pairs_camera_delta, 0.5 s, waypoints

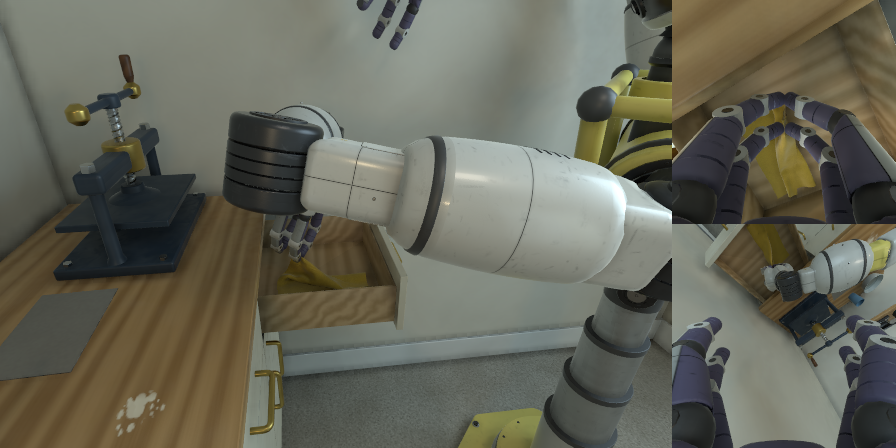R 87 -486 909, -55 77 31, -41 7 -91, 202, tips 29 -117 235, 29 116 235, -29 116 235, -29 -116 235. L -130 71 1112, -29 84 46, 37 -35 86, 0, tips 30 10 235, 29 -10 236, -29 -11 236, -29 14 235. Camera 1350, -1 -89 -46

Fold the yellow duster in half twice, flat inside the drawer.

R: position x=+0 y=+0 z=+0 rotation rx=+0.1 ry=+0.1 rz=+0.0 index index_x=+0 index_y=+0 index_z=+0 middle middle_x=+0 middle_y=+0 middle_z=+0 | L: position x=-4 y=+4 z=-21 rotation rx=+0.3 ry=-7.4 rz=+0.7 grip=+1 thumb thumb_x=+0 thumb_y=-10 thumb_z=-4 index index_x=+0 index_y=+14 index_z=-6 middle middle_x=+0 middle_y=+13 middle_z=-5 ring ring_x=+0 ring_y=-13 ring_z=-5
